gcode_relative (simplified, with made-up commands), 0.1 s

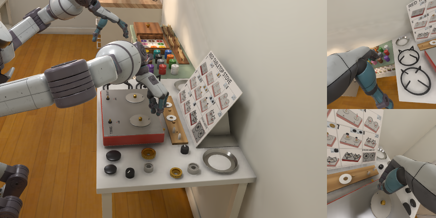R 805 -91 117, 1 1 -100, 62 -79 0, 0, tips 21 47 153, 25 70 155, 9 54 89. L 642 414 244, 1 0 -100, -94 -34 -1, 119, tips 22 29 142, 30 -145 144, 6 -145 145. Base. Camera 576 -1195 843, 19 82 -53, 98 -18 8

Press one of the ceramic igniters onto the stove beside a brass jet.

T1 G91 G1 X12.9 Y-3.2 Z-2.6 A-0.1 B-0.2 C-8.0 S13.0
T1 M100 (thumb) 0.0 -1.1 -0.1
